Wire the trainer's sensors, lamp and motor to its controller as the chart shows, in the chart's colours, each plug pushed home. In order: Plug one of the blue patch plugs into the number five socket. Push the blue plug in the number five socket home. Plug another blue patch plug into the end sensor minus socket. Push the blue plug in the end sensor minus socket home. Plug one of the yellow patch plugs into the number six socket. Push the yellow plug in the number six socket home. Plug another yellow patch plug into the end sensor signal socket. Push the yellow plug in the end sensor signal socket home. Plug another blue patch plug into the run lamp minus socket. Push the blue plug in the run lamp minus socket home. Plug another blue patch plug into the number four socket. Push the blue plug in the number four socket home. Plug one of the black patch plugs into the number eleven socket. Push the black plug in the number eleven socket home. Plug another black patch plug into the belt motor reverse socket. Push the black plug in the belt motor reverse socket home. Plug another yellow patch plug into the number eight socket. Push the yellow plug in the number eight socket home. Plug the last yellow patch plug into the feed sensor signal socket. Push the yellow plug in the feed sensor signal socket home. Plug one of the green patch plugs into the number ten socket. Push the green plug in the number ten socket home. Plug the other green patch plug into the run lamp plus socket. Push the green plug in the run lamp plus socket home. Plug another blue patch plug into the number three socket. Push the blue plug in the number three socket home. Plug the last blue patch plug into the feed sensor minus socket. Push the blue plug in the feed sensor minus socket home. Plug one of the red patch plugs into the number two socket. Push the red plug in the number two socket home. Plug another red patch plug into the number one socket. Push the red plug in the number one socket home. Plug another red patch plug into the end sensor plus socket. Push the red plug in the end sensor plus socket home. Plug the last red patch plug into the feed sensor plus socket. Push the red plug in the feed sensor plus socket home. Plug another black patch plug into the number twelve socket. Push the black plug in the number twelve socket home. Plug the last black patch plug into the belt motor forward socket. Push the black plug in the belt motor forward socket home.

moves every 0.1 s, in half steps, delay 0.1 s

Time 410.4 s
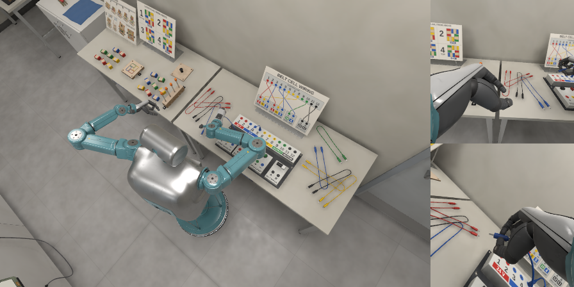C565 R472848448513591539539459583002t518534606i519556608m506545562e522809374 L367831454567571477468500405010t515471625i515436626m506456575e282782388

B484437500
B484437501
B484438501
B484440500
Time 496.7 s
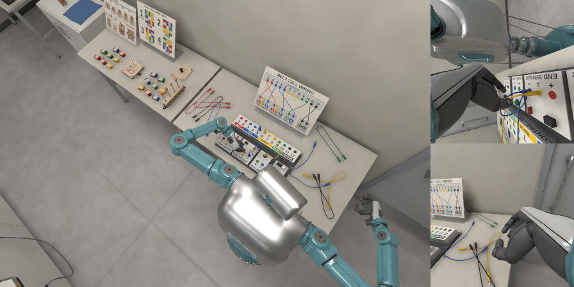C565 R638831307449570549569500572009t517530606i518564608m506544574e618785200 L500854397562578506484505599009t515470625i515436626m507457575e417792378

hold
hold
Lt500505501i500494501
Lt499517502i499480502
Lt500531501i499467500
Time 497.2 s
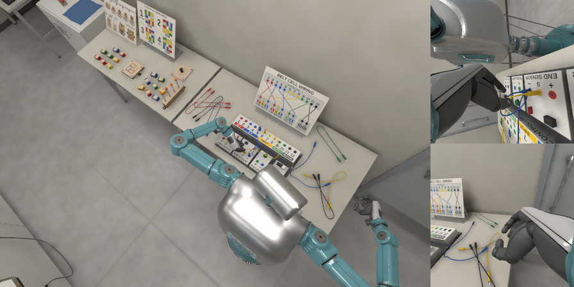C565 R638831307449570549569500572009t517530606i518564608m506544574e618785200 L500854397563578506484505599013t515473625i515433626m507457575e417792378

Lt500534498i500466497
Lt500526496i501478496
Lt500514497
hold
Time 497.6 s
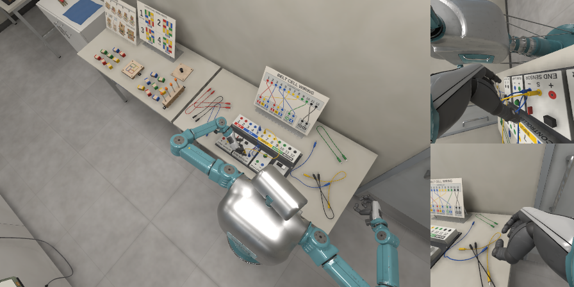C565 R638831307449570549569500572009t517530606i518564608m506544574e618785200 L500854397563578506484505599068t515509624i515396624m507457575e417792378

hold
L500500502t500493501i500503501
L500500502500502498500t500489502i500508502
L500500502500502496500t500487501i500511502
L500500500502502496500t500489498i500512500
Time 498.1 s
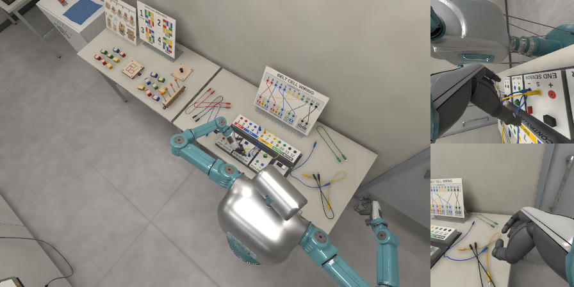C565 R638831307449570549569500572009t517530606i518564608m506544574e618785200 L500854397563577506484505599064t515506624i515398625m507457575e417792378

L500500500502502496500t500490492i500511494
L500500500502504496500t500490486i500510489
Lt501490485i501511483
L500500500502502496500t501490489i501510488
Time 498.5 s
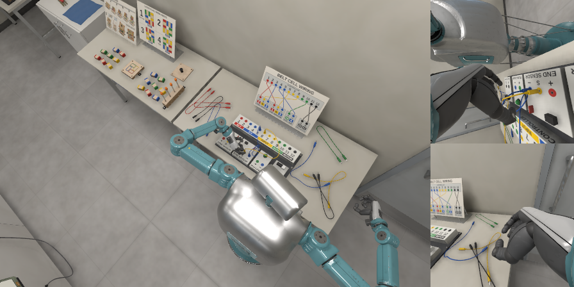C565 R638831307449570549569500572009t517530606i518564608m506544574e618785200 L500854397566575506486504599040t515490617i515415620m507457575e417792378

L500500500502502496500t501487494i501510493
L498500500502502496500i501510499
L498500500502502496500t501490500i501511500
L500502500502502496500t501494500i501505500
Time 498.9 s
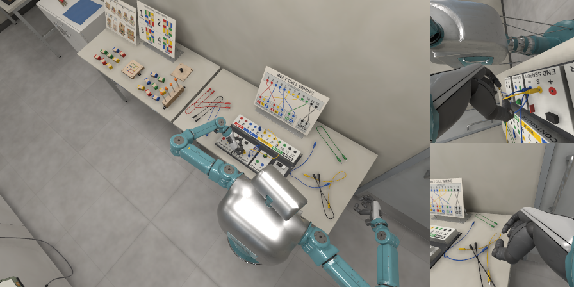C565 R638831307449570549569500572009t517530606i518564608m506544574e618785200 L500854397567574506488503599019t517477606i517429608m507457575e417792378

L500502500502502496500t501496500i501504500
L500500500502502496500t500503500i501503499
L500500500502502498500t499502498i501508497m500500498
L500500500502502498500t500500499i500501500m499500500
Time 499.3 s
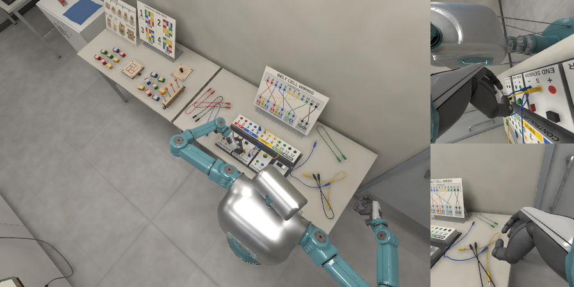C565 R638831307449570549569500572009t517530606i518564608m506544574e618785200 L500854397570572507489501599010t518471607i518436608m507457575e417792377

L502506500i500502500m499500500
L502514500t501492498i501505498m500500498
L506524501t500499501i499499501m501500500
L508532501t500500501i499496501m500500501
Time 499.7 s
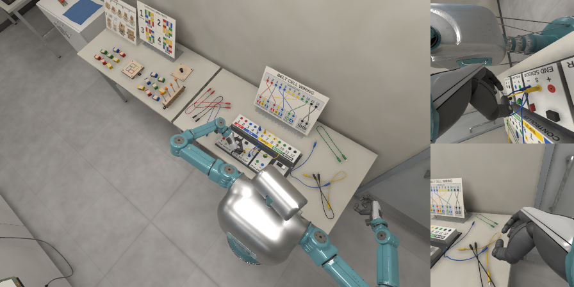C565 R638831307449570549569500572009t517530606i518564608m506544574e618785200 L500855397570571507490500600007t517470605i519440607m506457573e417792378

L510538501
L510540501
L510540499
L510538501500500500500
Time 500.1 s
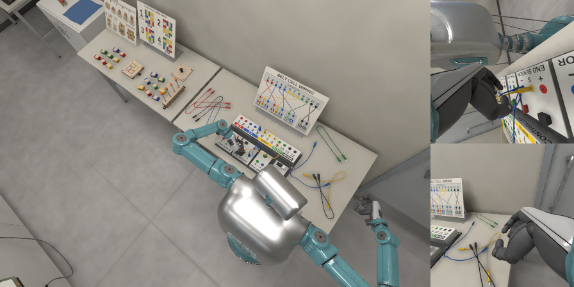C565 R638831307449570549569500572009t517530606i518564608m506544574e618785200 L502863397570571507490500600008t517470606i518437608m506457574e419795381

L508534501
L506526501
L504514498
hold
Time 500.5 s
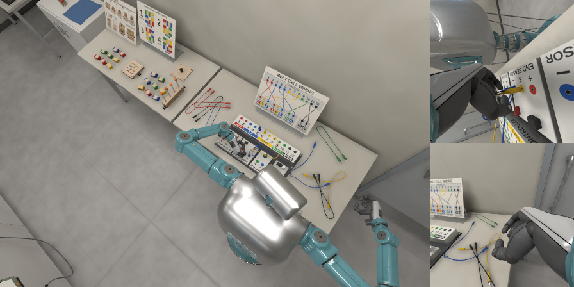C565 R638831307449570549569500572009t517530606i518564608m506544574e618785200 L504870398570571506490501600008t517470606i518436608m506457574e422797385

hold
hold
L500500502t500498500i500503500
L498500502t500495500i500505500
L500500500502500498500
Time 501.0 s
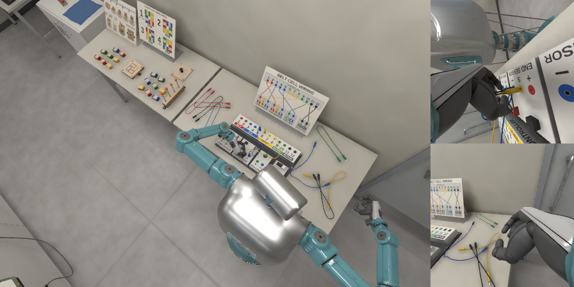C565 R638831307449570549569500572009t517530606i518564608m506544574e618785200 L504870398570571507490500600007t517469606i518438608m506457574e422797385

L500500500i501505500
L500500500500500500500i501505500
Lt500499500i501505500
Lt500498500i500505500
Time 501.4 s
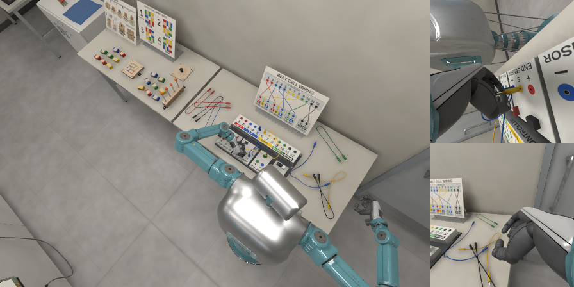C565 R638831307449570549569500572009t517530606i518564608m506544574e618785200 L504870398571570507490500600000t517465606i519443608m506457574e422797385

Lt500497500i500505499
L500502500t500499500i500500499
L500506502t501497498i501504497m500500499
L500508502t501493496i502509495m500500497
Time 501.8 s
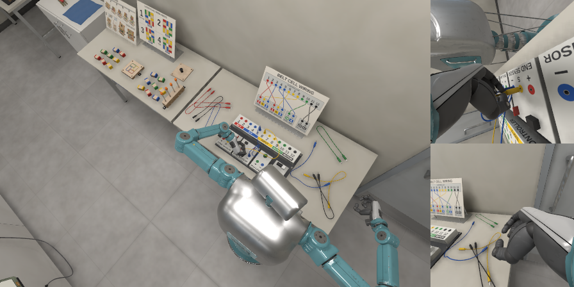C565 R638831307449570549569500572009t517530606i518564608m506544574e618785200 L504870398571571507490500600000t517463607i519446608m506457574e422797385

L500510500t501490494i502512494
Lm500500497
Lm500500497
L498508504m500500497
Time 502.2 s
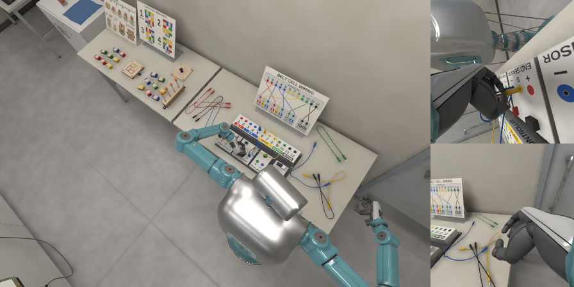C565 R638831307449570549569500572009t517530606i518564608m506544574e618785200 L504871397571570507490500600000t517464606i520446608m506457571e422798385

Lm500500497
hold
Lm500500497
L502512502
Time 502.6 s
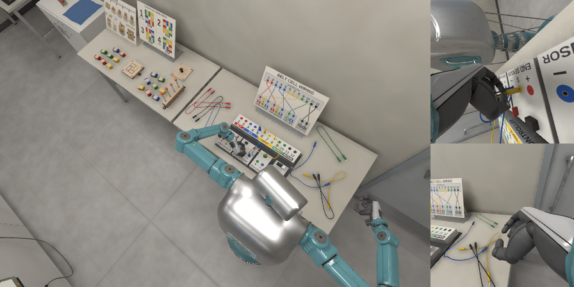C565 R638831307449570549569500572009t517530606i518564608m506544574e618785200 L504871397571570507490500600000t517464606i520446608m506457567e422798385

L502516502m500500497
L500518504
hold
Lm500499499
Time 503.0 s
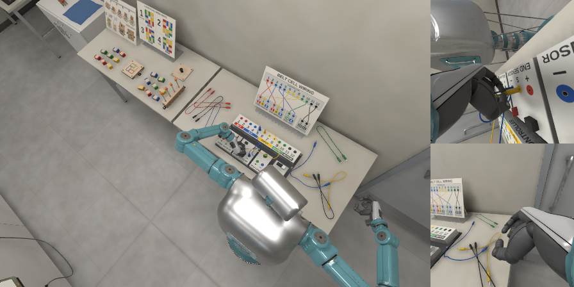C565 R638831307449570549569500572009t517530606i518564608m506544574e618785200 L504872397571571507490500600000t517464606i520446608m506457564e423798385

hold
hold
L500510504
Li501511494
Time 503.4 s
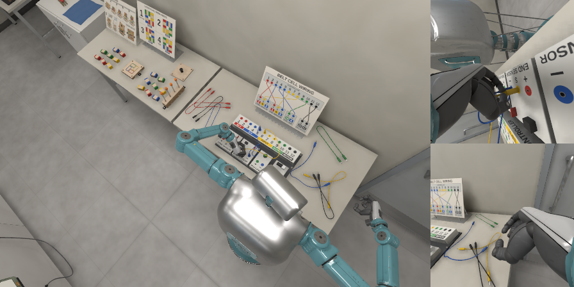C565 R638831307449570549569500572009t517530606i518564608m506544574e618785200 L504872397571570507490500600000t517464606i520446608m506456563e423798385

L500504502t501493496i500506496m500500502
L500500502500500500500t501501500i499496499m500500506
L500496502t501507501i499489500
L498490500t501509502i499488501m500500504
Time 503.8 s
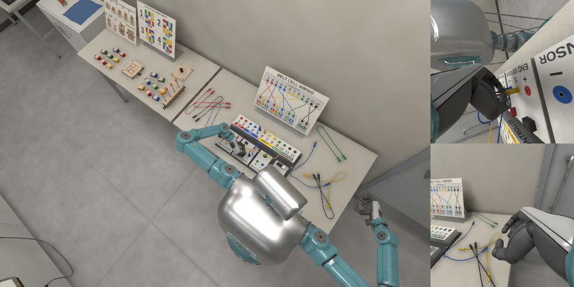C565 R638831307449570549569500572009t517530606i518564608m506544574e618785200 L504872398571571507490500600001t518465606i519442607m506456568e422798385

L494478499m500500502
L490468499t500502499i499497500m500500505
L488460499t500500499m500501505
L488458499i500501500
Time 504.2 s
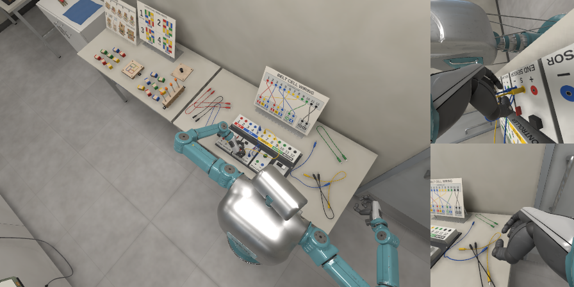C565 R638831307449570549569500572009t517530606i518564608m506544574e618785200 L502866397571571507490500600011t518471606i518434608m506456573e420795382

L492472499m500500501
L496490500
hold
L500500500
hold
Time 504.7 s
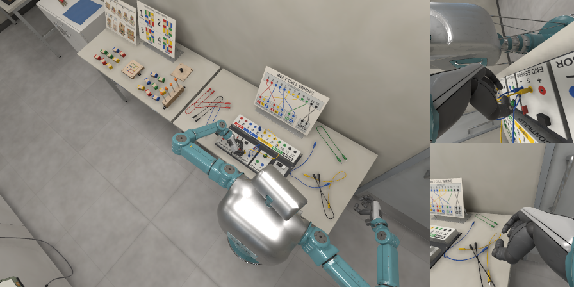C565 R638831307449570549569500572009t517530606i518564608m506544574e618785200 L501862397571570507490500600011t518471606i518435608m506457574e419794381

hold
Lt500501501i499499502
Lt500507509i498491511
Lt501521517i497476517
Lt500530516i498468513
Lt499529508i500474504
Lt498520500i501485498
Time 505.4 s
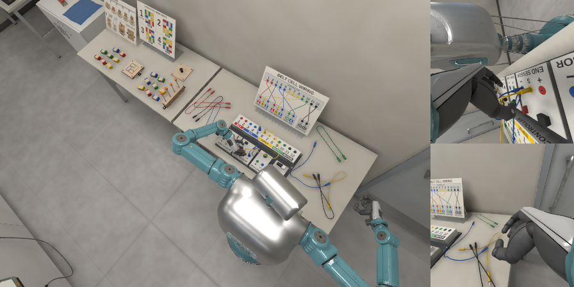C565 R638831307449570549569500572009t517530606i518564608m506544574e618785200 L501862397571570507490500600043t519491623i514410626m506456574e419794381

Lt498511498i501493498
Lt498505499
hold
L494496499t499492501i500510502
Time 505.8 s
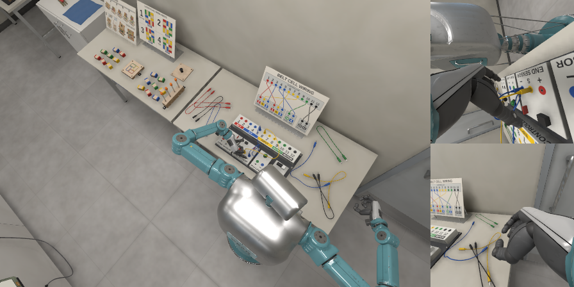C565 R638831307449570549569500572009t517530606i518564608m506544574e618785200 L501862397571570507490500600071t516512623i515395624m506456574e419794381

L476480499t500487501i500516502
L466458498t500487501i500516501e476484465
L476430497500500498500t500491501i500512500
L496410498502500498500t500496499i500511500
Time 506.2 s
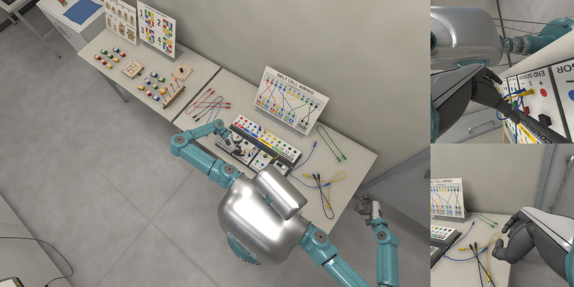C565 R638831307449570549569500572009t517530606i518564608m506544574e618785200 L496856397571570507490500600050t515498627i516411626m506456574e415791375

L514406500502500498500t500497498i500512500
L524414503t500493499i500511500
L524430503498500500500t500490500i500512500
L518450502496502502500t500489500i500512500
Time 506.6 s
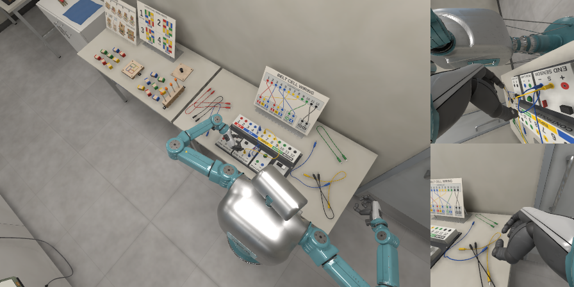C565 R638831307449570549569500572009t517530606i518564608m506544574e618785200 L499837397571570508490499599036t515492624i516425626m506456574e414789373

L510476501t500489500i500506500
Lt500490500i500505500
Lt500490500
L500500500t500495500
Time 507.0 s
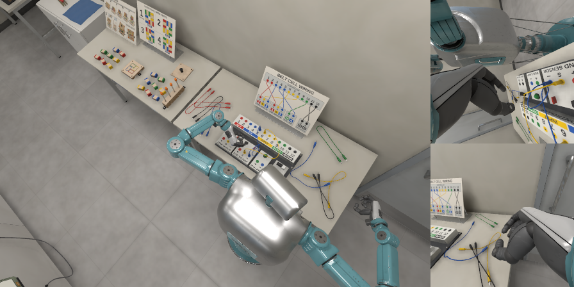C565 R638831307449570549569500572009t517530606i518564608m506544574e618785200 L501833397571570506491500600021t515481625i516434626m506456574e415790374

Lt500493498i500509497m500500499
Lt500496500i500501500m500500501 B499496496
Lt500495499i500504499m501500500 B496485485
Lt501488497i502511497m500500498 B492471471
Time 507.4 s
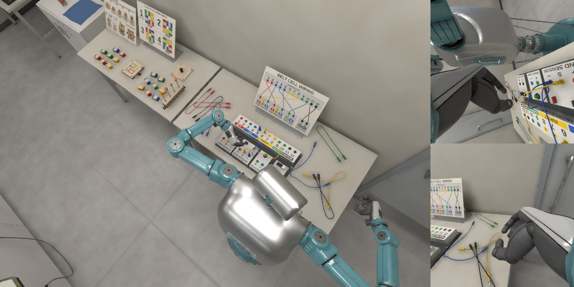C565 R638831307449571549570500572009t517530606i518564608m506544574e618785199 L502833397571570506491501600009t516472624i516440624m506456574e415790374

Lt499499500i499497500m499500500 B489458458
Lt499502501m499500501 B486450450
B485447447
Lt500502501 B486450450
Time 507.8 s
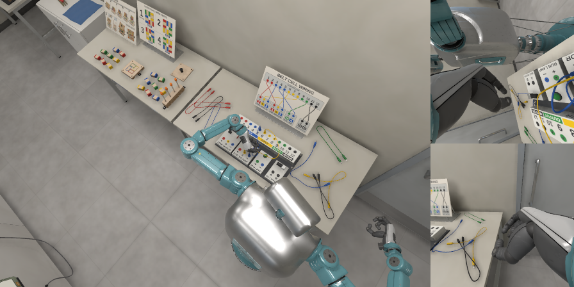C565 R652831272456570556579500562009t517530606i518564608m506544574e616785164 L529833381571570496505501600007t515469624i515438625m506456574e444790369

B488459458
B492471471
B496486486
hold
